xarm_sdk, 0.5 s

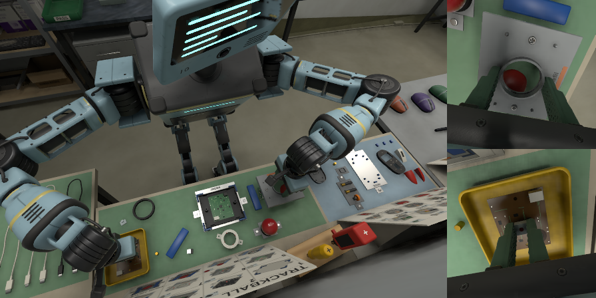R 506 -346 26, 0 0 -100, 2 -100 0, 15. L 444 174 68, -2 -3 -100, -100 1 2, 57. Base. Camera 639 -105 727, -50 17 -85, 29 96 3
right.set_servo_cartesian([506.3, -346.0, 26.3, -179.9, 0.1, 1.0])
right.set_gripper_position(118)
left.set_servo_cartesian([444.1, 174.4, 68.0, 179.0, -1.5, -90.5])
left.set_gripper_position(439)
base.move(0.0, 0.0, 0.0)

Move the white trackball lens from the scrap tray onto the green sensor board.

right.set_servo_cartesian([490.5, -271.8, 53.0, -180.0, 0.1, 0.7])
right.set_gripper_position(0)
left.set_servo_cartesian([444.0, 174.5, 68.2, 179.0, -1.5, -90.5])
left.set_gripper_position(346)
base.move(0.2, 0.2, 0.0)
